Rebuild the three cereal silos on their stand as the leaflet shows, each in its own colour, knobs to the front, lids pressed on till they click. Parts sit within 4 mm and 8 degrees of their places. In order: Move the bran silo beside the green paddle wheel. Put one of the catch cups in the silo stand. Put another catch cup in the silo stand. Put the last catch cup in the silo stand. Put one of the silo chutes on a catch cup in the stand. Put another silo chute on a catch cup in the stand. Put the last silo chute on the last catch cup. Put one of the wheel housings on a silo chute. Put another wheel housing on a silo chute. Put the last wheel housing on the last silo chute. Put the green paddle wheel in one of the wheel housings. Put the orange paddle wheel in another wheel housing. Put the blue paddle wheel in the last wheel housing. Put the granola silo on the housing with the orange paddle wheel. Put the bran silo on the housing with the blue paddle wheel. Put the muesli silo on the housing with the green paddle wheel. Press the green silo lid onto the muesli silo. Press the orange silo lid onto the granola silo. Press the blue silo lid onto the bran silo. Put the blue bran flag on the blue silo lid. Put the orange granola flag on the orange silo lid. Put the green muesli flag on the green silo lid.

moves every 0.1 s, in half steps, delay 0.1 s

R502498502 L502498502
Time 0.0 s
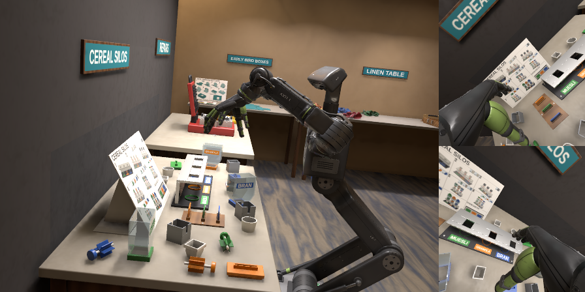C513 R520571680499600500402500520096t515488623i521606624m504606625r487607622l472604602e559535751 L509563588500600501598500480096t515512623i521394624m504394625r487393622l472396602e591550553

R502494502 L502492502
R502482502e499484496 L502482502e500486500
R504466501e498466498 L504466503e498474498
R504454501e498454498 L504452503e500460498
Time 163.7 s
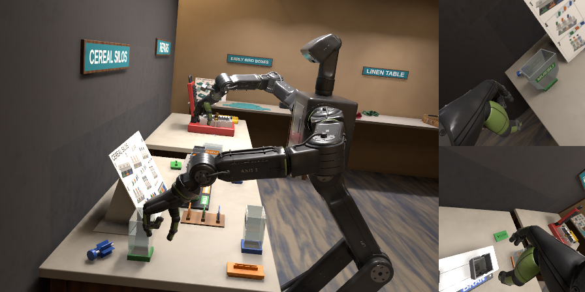C513 R485577719500600501432500573068t515505624i523588625m506588625r490541566l478539560e566527744 L470617489501600503598499482025t514481624i515426625m507456574r490460566l478461559e567552486

L494572436494486502500
L497554462496490502500
L500530484
hold
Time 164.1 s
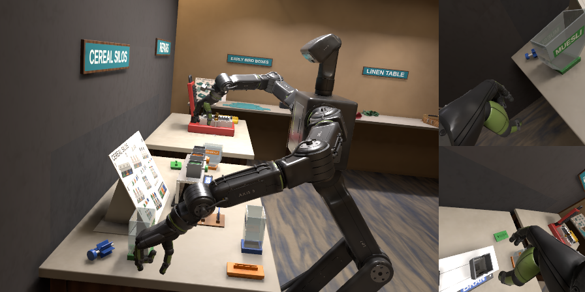C513 R485577719500600501432500573068t515505624i523588625m506588625r490541566l478539560e566527744 L468631476500600501600500492025t514481624i515426625m507456574r490460566l478461559e562557488

hold
hold
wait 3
L500498504
hold
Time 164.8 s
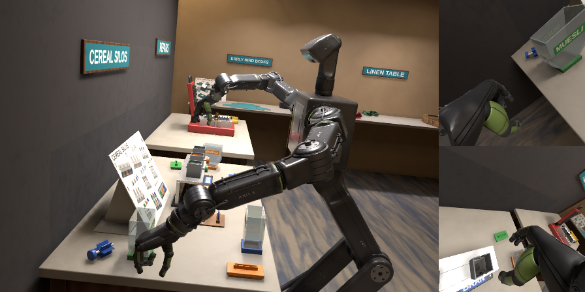C513 R485577719500600501432500573068t515505624i523588625m506588625r490541566l478539560e566527744 L468632476500600500600500492025t514481624i515426625m507456574r490460566l478461559e561558488

hold
hold
B500502496
B498508485
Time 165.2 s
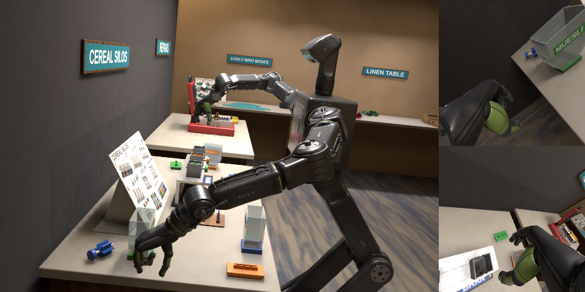C513 R485577719500600501432500573068t515505624i523588625m506588625r490541566l478539560e566527744 L468632477500600500600500492025t514481624i515426625m507456574r490460566l478461559e561558488

B496517470
B495526455
B495532443
B494537435
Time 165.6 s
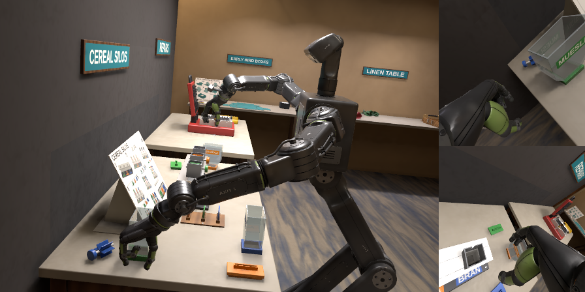C513 R498578723500600500440500580068t515505624i523588625m506588625r490541566l478539560e577527740 L455632483500600500598500481025t514481624i515426625m507456574r490460566l478461559e552558485

B494539431
B494539431
B495537435
B495532442
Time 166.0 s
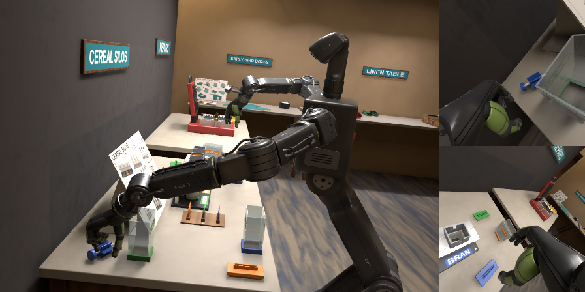C513 R523577723500600501458500591068t515505624i523588625m506588625r490541566l479539560e604527725 L432632498500600501592500461025t514481624i515426625m507456574r490460566l478461559e527558482

B495526452
B496519466
B498510482
hold
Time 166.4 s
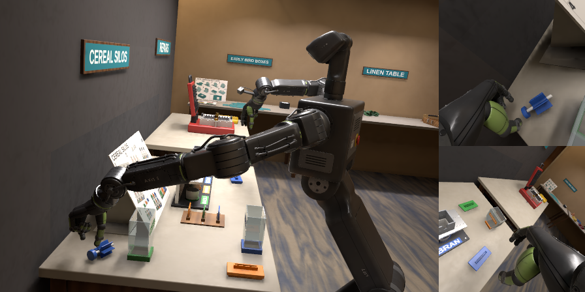C513 R539577722500600501470500595068t515505624i523588625m506588625r490541566l478539560e622527711 L420632511500600501586500450025t514481624i515426625m507456574r490460566l478461559e509558482

hold
hold
hold
hold
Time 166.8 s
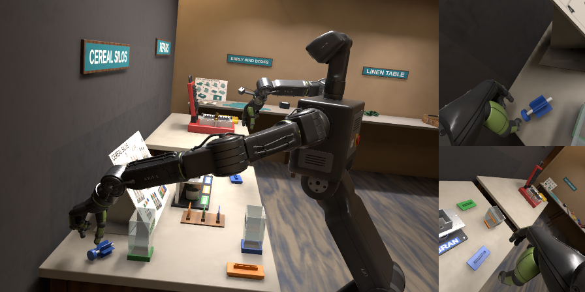C513 R539578723500600500470500595068t515505624i523588625m506588625r490541566l479539560e623527711 L420632512500600500586500449025t514481624i515426625m507456574r490460566l478461559e508558482

hold
hold
hold
hold
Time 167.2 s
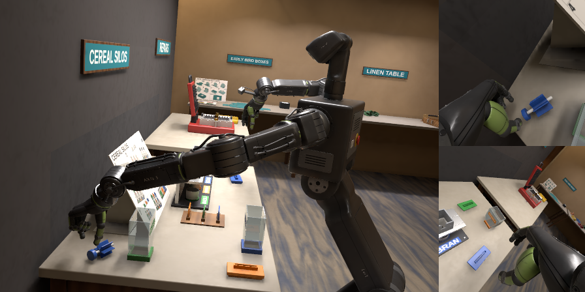C513 R539577722500600500470500595068t515505624i523588625m506588625r490541566l479539560e623527711 L419632511500600500586500450025t514481624i515426625m507456574r490460566l478461559e509558482

L508512503t501497500i500502500
L514528502500498500500t501490499i501509499m500500498r500500498l501500498
L514540502t501496500i500504500m499500500r500500499l501500500
L512544501500498500500t501489498i501510498m500500498r500500498l500500498
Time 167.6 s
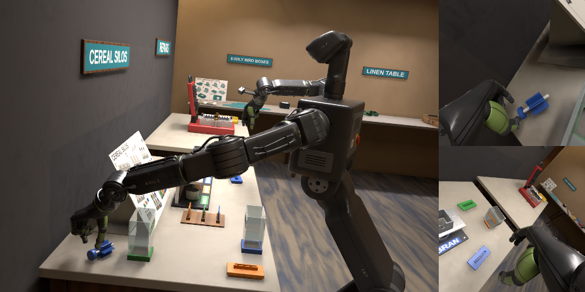C513 R539577722500600500470500595068t515505624i523588625m506588625r490541566l478539560e623527711 L421636511500600500587500450017t515475624i516431625m507456573r490460565l479461558e509559482

L507536501t499505501i499495501m500500501r500500501l500500501
L504522498t499506501
L503510501m500500502
hold
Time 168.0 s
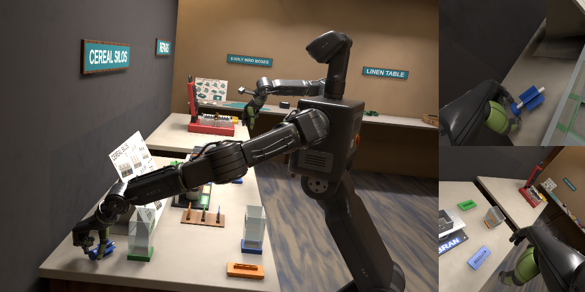C513 R539577722500600500470500595068t515505624i523588625m506588625r490541566l478539560e623527711 L422644511500600500587500451021t515478624i515428626m506456574r490460566l479461559e508562483

hold
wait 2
L503496501
L504496503
hold
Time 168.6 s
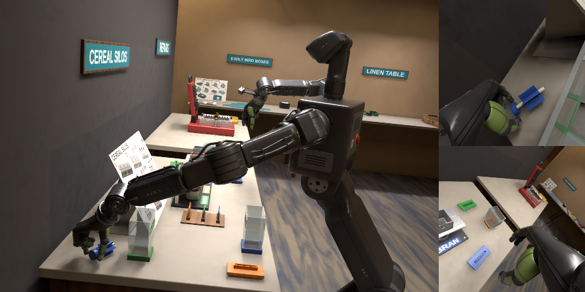C513 R539577722500600500470500595068t515505624i523588625m506588625r490541566l479539560e623527711 L422644512500600500587500451022t515479624i515427626m506456574r490460566l479461559e508563483

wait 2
Lt501494500i500506500
hold
Lt500495500i500506500
Lt500495500i500506500
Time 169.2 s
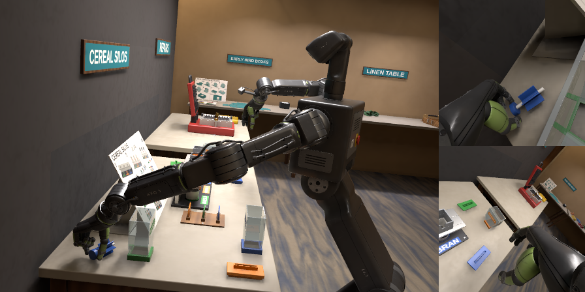C513 R539577722500600500470500595068t515505624i523588625m506588625r490541566l479539560e623527711 L422644512500600500587500451016t515475624i515431626m506456574r490460566l479461559e508562483

Lt500497499i500505499
Lt501488497i502513496m500500498r500500498l500500498
Lt502480494i503520493m500500497r500500497
Lt502477492i503521492m500500497r500500497l501500497
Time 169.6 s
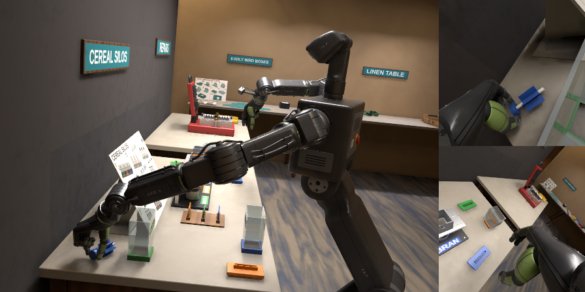C513 R539577722500600500470500595068t515505624i523588625m506588625r490541566l479539560e623527711 L422644512500600500587500451013t515474624i515434625m506456574r490460566l479461559e508562483

L502492504t502476492i503521492m500500497r500500497
L503482505500498500500m500500497r500500497l501499498
L507460510500494500500m500500497r500500497l500500498
L512432519501488502500m500500497r500500497l500500498
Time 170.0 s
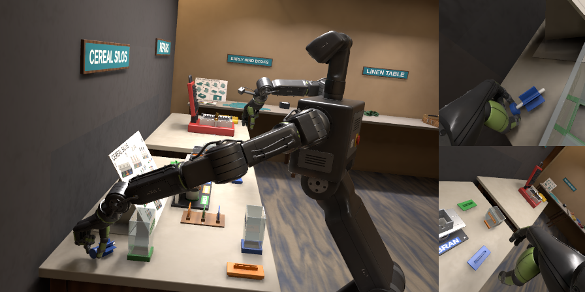C513 R539577722500600500470500595068t515505624i523588625m506588625r490541566l479539560e623527711 L422643513500600500587500451012t515473624i515435625m507456570r490460562l479460556e508561483

L515406530501482502500
L521390541500478500500m500500497r500499497l500499498
L521380545500474500500
L521378545500472500500m500500497l500499498
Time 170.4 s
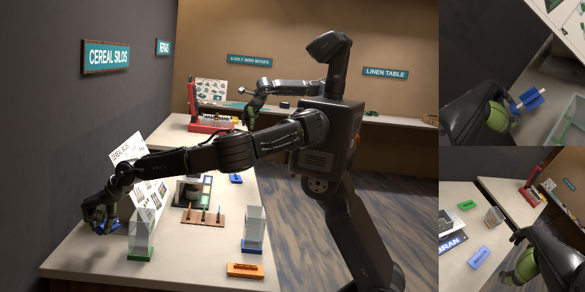C513 R539577722500600500470500595068t515505624i523588625m506588625r490541566l479539560e623527711 L426625518500600500593500462012t515473624i515435625m507456566r490460559l479460553e513553477

L521380545502472499500
L521382545502472499500m500499498r500499499l500499499
L525392554501468497500e480482514
L534408566501460497500e466484526
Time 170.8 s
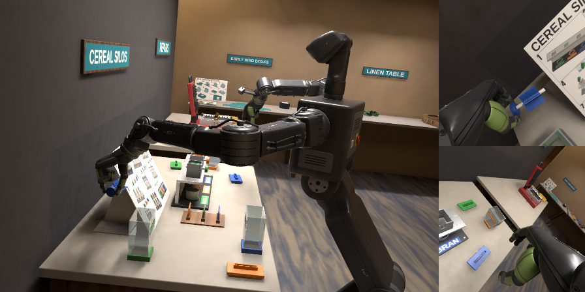C513 R539577722500600500470500595068t515505624i523588625m506588625r490541566l478539560e623527711 L430599528499600500598501483012t515473624i515435625m507456563r490459557l478459551e514548475

L539438581500452500500r500498499e452488542
L546472595500442500500e437494566
L552498606501436497500e426500589
L554520610501434497500e423504609
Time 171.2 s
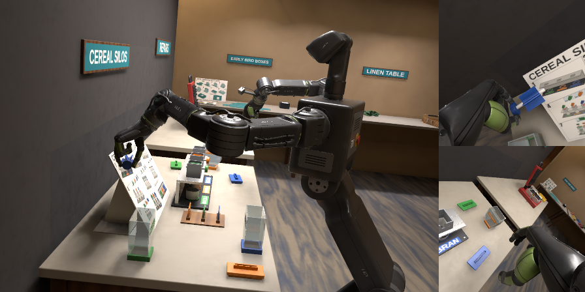C513 R539577722500600500470500595068t515505624i523588625m506588625r490541566l479539560e623527711 L438585544499600500598501519013t515473624i515435625m507455563r490457556l478458551e505545484

L554530610501434497500e429508624
L556534610501434497500e438500637
Re500496500 L556534606501436497500e453484641
L552528597501438497500e470474634
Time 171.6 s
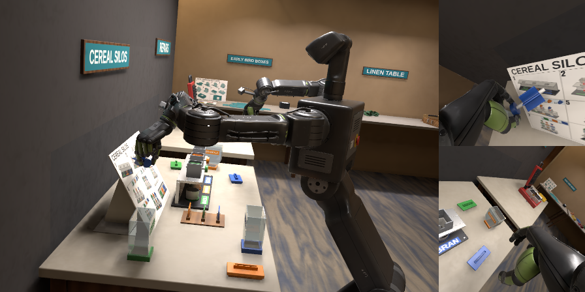C513 R539577723501600500470500595068t515505624i523588625m506588625r490541566l479539560e623527710 L449590568499600500577500563013t515473624i515435625m507455563r490457556l478458551e490546510

L542524577499448498500e484476614
L529516553500464500500e493482584
L516508528502480499500e499488546
L506500508
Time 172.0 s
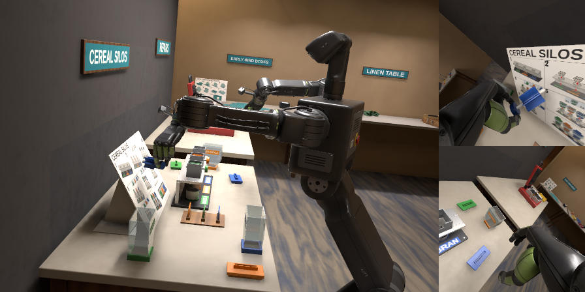C513 R539578723500600500470500595068t515505624i523588625m506588625r490541566l479539560e623527710 L458595584499600499551501586013t515473624i515435625m507455563r490457556l478458551e486541534

L502498499
hold
hold
hold
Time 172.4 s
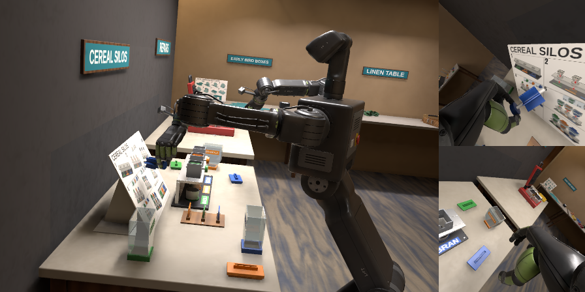C513 R539577723500600500470500595068t515505624i523588625m506588625r490541566l478539560e623527710 L459595587500600500546500589013t515473624i515435625m507455563r490457556l478458551e486540536

L501498497
L500500496
L499500494
hold
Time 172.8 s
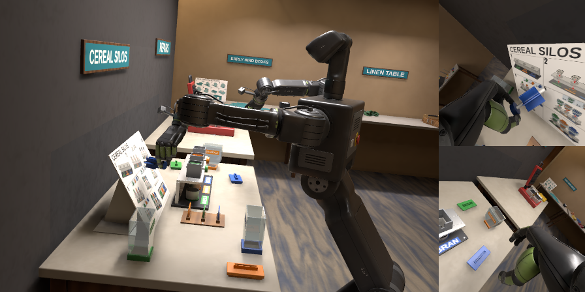C513 R539577723500600500470500595068t515505624i523588625m506588625r490541566l478539560e623527710 L459595587500600500546500589013t515473624i515435625m507455563r490457556l478458551e486540536

hold
hold
B500498501
B500494503
B501488505
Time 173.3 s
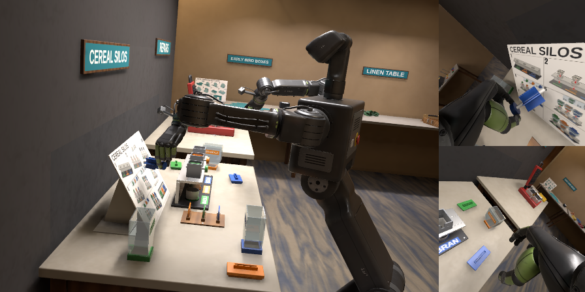C513 R539577723500600500470500595068t515505624i523588625m506588625r490541566l479539560e623527711 L459596586500600500546500589013t515473624i515435625m507455563r490457556l478458551e486540535

B502481508
B502475511
B502469514
B502463517
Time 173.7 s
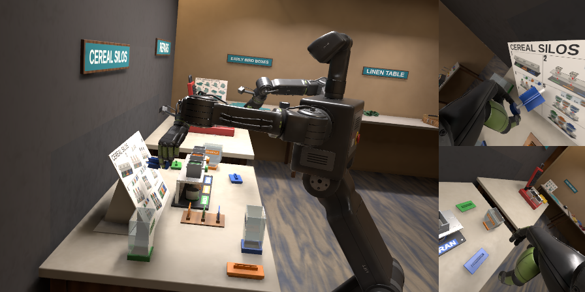C513 R538577728501600501468500595068t515505624i523588625m506588625r490541566l478539560e623527718 L461596590500600500544500590013t515473624i515435625m507455563r490457556l478458551e490540540

B503458519
B504454521
B504450523
B504446525
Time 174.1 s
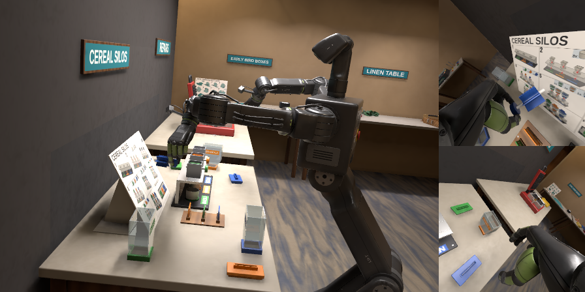C513 R537577741500600501463500593068t515505624i523588625m506588625r490541566l478539560e622527736 L468596599500600500538500592013t515473624i515435625m507455563r490457556l478458551e499540550

B505443526
B505441527
B505439528
B505438528
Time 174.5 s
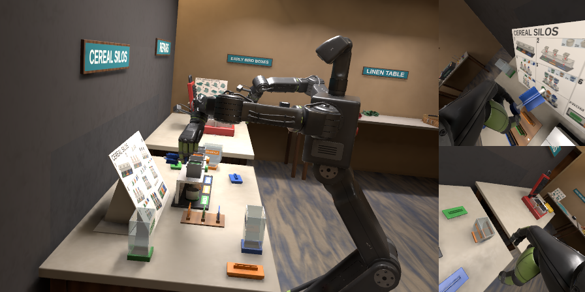C513 R534577759500600500455500589068t515505624i523588625m506588625r490541566l478539560e619527760 L476596612500600500531500595013t515473624i515435625m507455563r490457556l478458551e511540566

B506437528
B506438528
B505439528
B505440527
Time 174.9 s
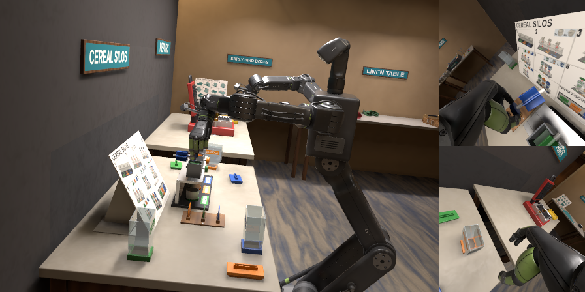C513 R529577779500600500448500585068t515505624i523588625m506588625r490541566l478539560e613527787 L484595627500600500523500597013t515473624i515435625m507455563r490457556l478458551e522540584

B505443526
B505446525
B504449523
B503453521
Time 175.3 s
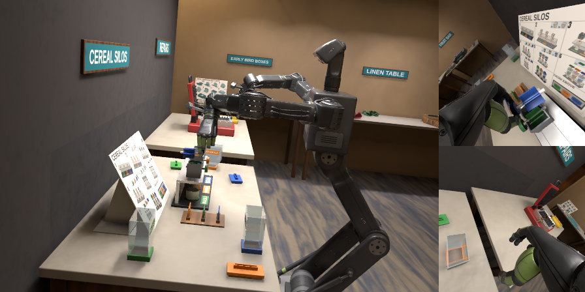C513 R522578796500600500441500581068t515505624i523588625m506588625r490541566l479539560e605527811 L490595641500600500515500599013t515473624i515435625m507455563r490457556l478458551e532540601

B503458519
B503463517
B503468515
B502474512
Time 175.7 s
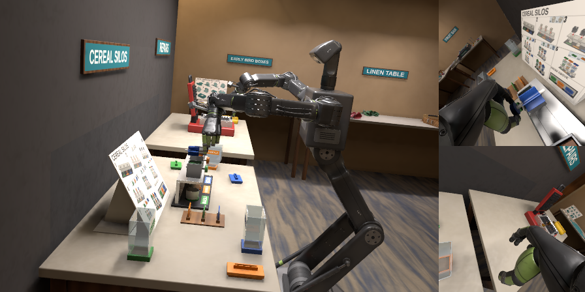C513 R516578809500600500436500577068t515505624i523588625m506588625r490541566l479539560e599526829 L493595652500600500509500600013t515473624i515435625m507455563r490457556l478458551e538540614

B501480509
B501487506
B500493503
hold
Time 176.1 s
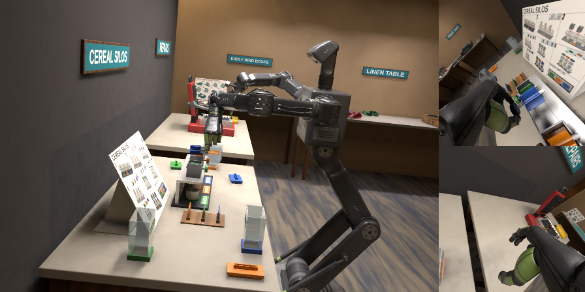C513 R513578814500600500434500575068t515505624i523588625m506588625r490541566l479539560e595526837 L494596657500600500506500600013t515473624i515435625m507455563r490457556l478458551e540540621

hold
hold
hold
hold
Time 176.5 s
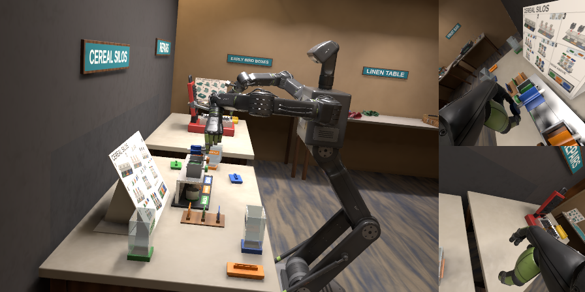C513 R513577814500600501434500575068t515505624i523588625m506588625r490541566l479539560e595526838 L495596657500600500506500600013t515473624i515435625m507455563r490457556l478458551e541540622

hold
hold
hold
L502490508e497486510
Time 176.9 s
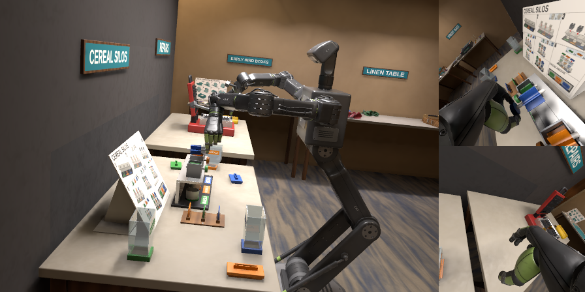C513 R513578815500600500434500575068t515505624i523588625m506588625r490541566l479539560e595527838 L495596658500600500506500600013t515473624i515435625m507455563r490457556l478458551e541540622

L503480524e491468526
L503474556e485454553
L505474586e480446581
L506476610500498500500e479456603
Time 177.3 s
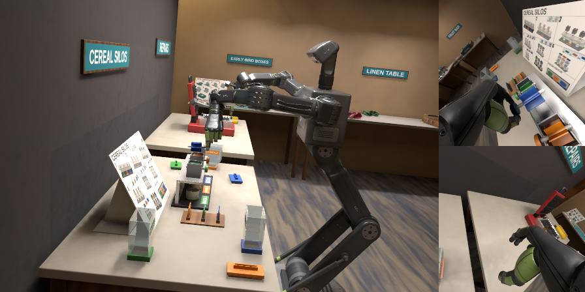C513 R513577815500600501434500575068t515505624i523588625m506588625r490541566l479539560e595527838 L495593664500600500506500600013t515473624i515435625m507455563r490457556l478458551e539534628

L506484620e480484613
L507496624502498500500e484508615
L506506620502498500500e492518617
L508522608e498534608
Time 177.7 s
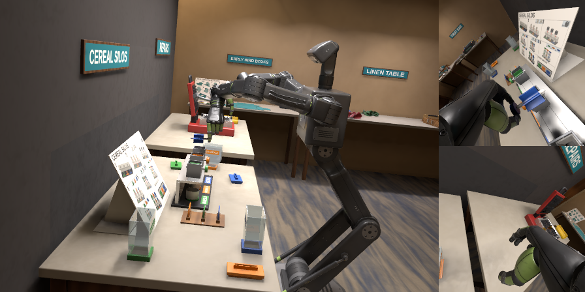C513 R513578815500600500434500575068t515505624i523588625m506588625r490541566l478539560e595527838 L496589690500600500504500600013t515473624i515435625m507455563r490457556l478458551e535529651

L507534590e503550590
L505534558e503546562
L504530530e504528538
L503516510e503514516
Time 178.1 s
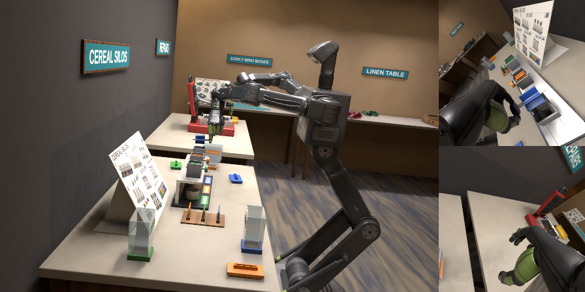C513 R513578815500600500434500575068t515505624i523588625m506588625r490541566l479539560e595527838 L497596710500600500504500600013t515473624i515435625m507455563r490457556l478458551e535538670

Le501504510
hold
hold
hold
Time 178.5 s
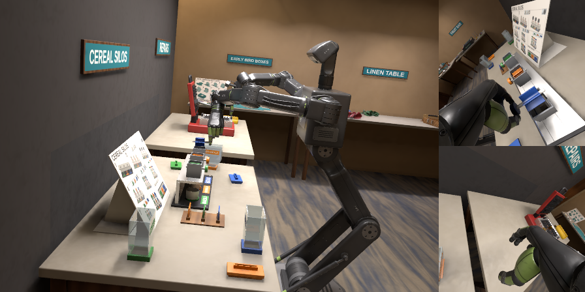C513 R513577815500600501434500575068t515505624i523588625m506588625r490541566l479539560e595526838 L497598711500600500504500600013t515473624i515435625m507455563r490457556l478458551e535539672

L502498498500498500500
L504500498502498502500
L506506498506500506500e495510488
L506512498506502508500
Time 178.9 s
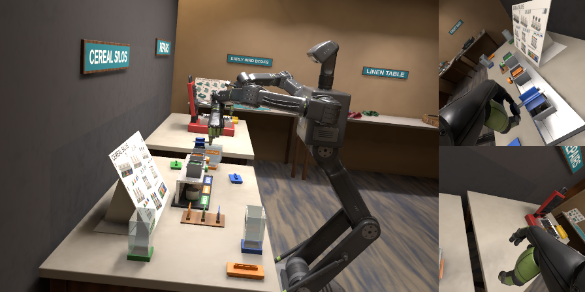C513 R513577815500600500434500575068t515505624i523588625m506588625r490541566l478539560e595526838 L497599711499600501503499600013t515473624i515435625m507455563r490457556l478458551e535539672

L504516498e498524492
L502522498
L502530498
L504534498
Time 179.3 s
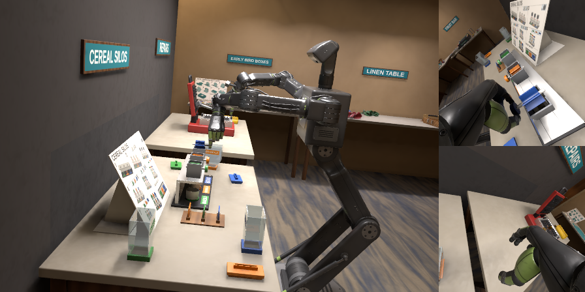C513 R513577815500600500434500575068t515505624i523588625m506588625r490541566l479539560e595526838 L497602711496600503504497600013t515473624i515435625m507455563r490457556l478458551e535543669

L504534498
L502528498e502530506
L502516496e502528500
L504508496
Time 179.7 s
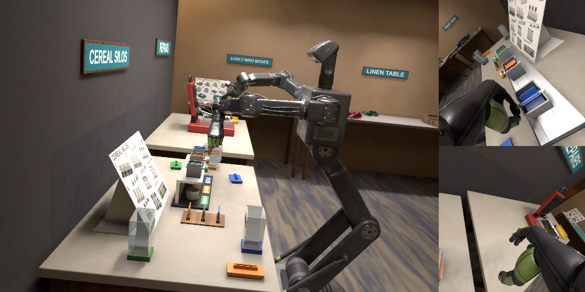C513 R513578815500600500434500575068t515505624i523588625m506588625r490541566l479539560e595526838 L497610712496600503504497600013t515473624i515435625m507455563r490457556l478458551e535549670

hold
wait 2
Rm500501500 L502498498t501488497i502511497
Lt499500500i500501500
Lt500502500i500498500
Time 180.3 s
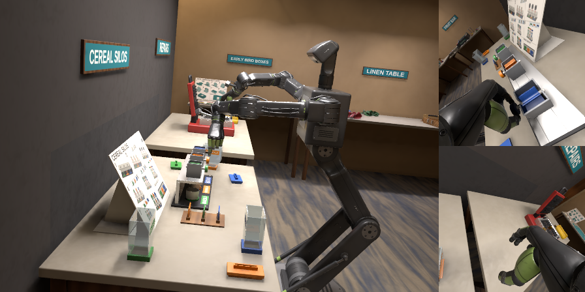C513 R513577815500600500434500575068t515505624i523588625m506588625r490541566l479539560e595526838 L497611711496600503504497600013t515473624i515435625m507455563r490457556l478458551e535551669

Lt500504500i500496500
Lt500507500i500493500m500501503r500501502l500501501
Li500494500m500501507r500504504l500500503
Lt500503500m500502507r500501505l500501503
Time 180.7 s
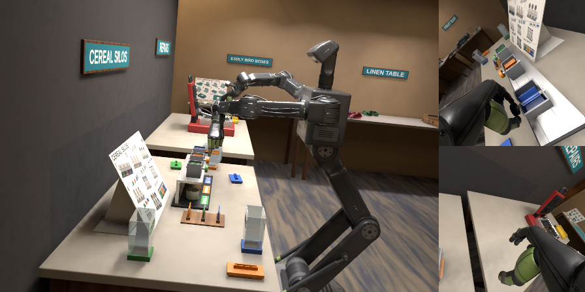C513 R513577815500600500434500575068t515505624i523588625m506588625r490541566l479539560e595526838 L497611711496600503504497600018t515476624i515431625m507455563r490457556l478458551e535551669

Lm499500506r500501503l501502505
Lm499500505r499499504l501502504
Ll500500503
R499504490500504500500 Lm500500502r500500503l500500502
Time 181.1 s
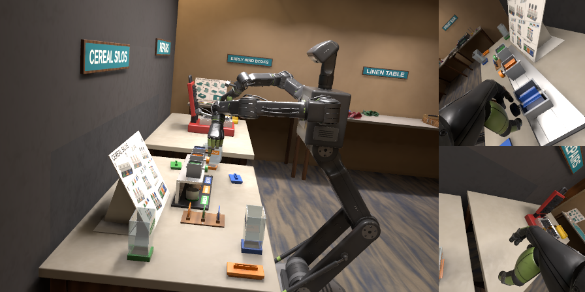C513 R513577815500600500434500575068t515505624i523588625m506588625r490541566l479539560e595526838 L497611711496600503504497600024t515481624i515426625m506457572r490459562l478461557e535551669

R495514476500514500500 L502496498
R485532453500528500500 L500490498r500500502l501500501
R474550427500544500500 L498482498502498500500r500500502l501500501
R465564410502556500500 L506470492502500500500r500501501
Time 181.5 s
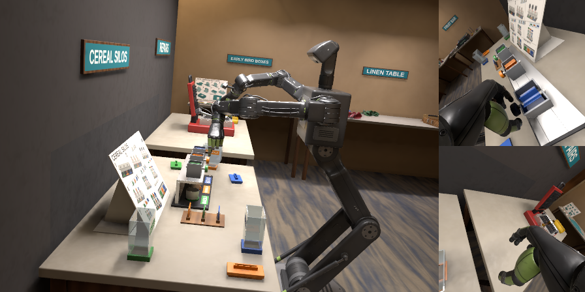C513 R511581810500600500443500582068t515505624i523588625m506588625r490541566l479539560e588524834 L497610712496600503504497600024t515481624i515426625m506457574r490459565l478461559e535550669

R463572400502562500500 L519454481500504500500r500501501e493462474
R467572400500560502500 L542446466500510500500e494432454
R469566406500556502500 L569448448500516500500e498414432
R476554421500548502500 L588450431500522498500e510396421
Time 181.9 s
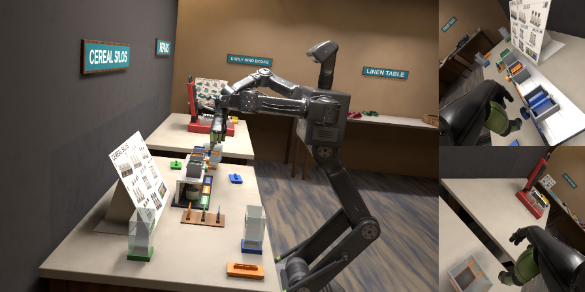C513 R503597789501600500483500599068t515505624i523588625m506588625r490541566l479539560e560525814 L501602708496600504507497600024t515481624i515426625m506457574r490460566l479461559e534542663

R483538443500536502500 L594452419498524498500e524388419
R490522466500522502500 L589450411498526498500e540384420
R497508486 L583448405498530496500e554390415
L573444398498532496500e561418399
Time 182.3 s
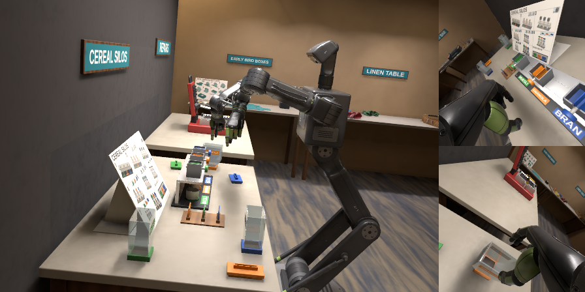C513 R499607776500600500511500599068t515505624i523588625m506588625r490541566l478539560e548532799 L519592691496600503525498597024t515481624i515426625m506457574r490460566l479461559e539518645

L558442393498534498500e568452378
L542440388498536498500e579476366
L526438382496536498500e594496357
L512436381496536500500e610518356
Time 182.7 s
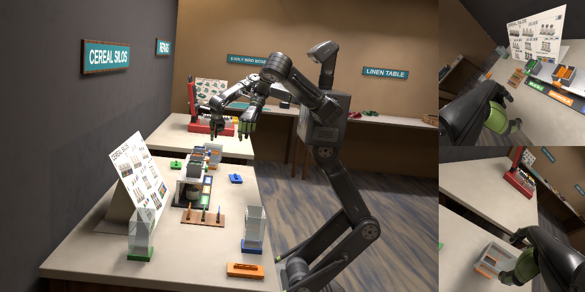C513 R499607776500600500511500599068t515505624i523588625m506588625r490541566l478539560e548533799 L532580668499600503548498587024t515481624i515426625m506457574r490460566l479461559e554505619

L502436382496534500500e621544365
L488436386496530500500e616562388
L470438389496522500500
R500498502 L450440394496512500500
